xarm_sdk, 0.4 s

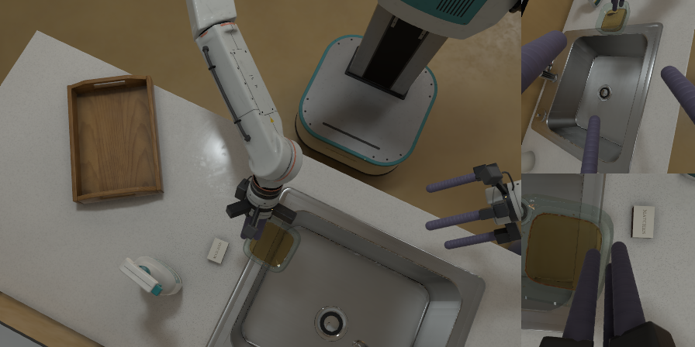R 771 -147 86, 52 3 -85, 70 -59 41, 17. L 609 172 266, 50 -67 -55, -86 -42 -28, 116. Camera 869 -84 1158, -21 -9 -97, -44 90 1
right.set_servo_cartesian([771.4, -147.3, 86.0, 154.5, -19.4, 58.8])
right.set_gripper_position(123)
left.set_servo_cartesian([609.4, 172.2, 266.3, -153.1, -51.7, -85.9])
left.set_gripper_position(850)

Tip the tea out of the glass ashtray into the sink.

right.set_servo_cartesian([814.4, -108.8, 111.2, 145.9, -12.9, 71.2])
right.set_gripper_position(54)
left.set_servo_cartesian([609.2, 172.7, 266.4, -152.9, -51.7, -86.0])
